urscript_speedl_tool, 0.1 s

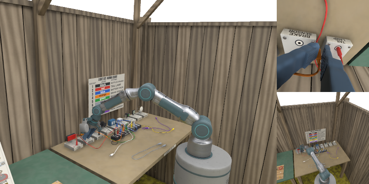R -356 709 1429, -41 91 7, -56 -19 -80, 10. Base. Camera 1619, 1 23 97, 100 -5 0

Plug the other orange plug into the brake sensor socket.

speedl(in_tool([-0.071, -0.097, -0.095, 0.00, 0.00, 0.00]), a=5)
rq_move(240)
set_base([0.000, 0.000, 0.00])
